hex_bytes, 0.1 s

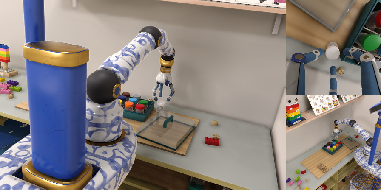R 156 527 1344, -1 100 0, -90 -1 44, 59, tips 0 -37 147, 32 18 146, -33 19 147. Base. Camera 625, 3 36 93, 100 -10 0

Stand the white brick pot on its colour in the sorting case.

80480480180080080095C800800800800800800800800800800800800
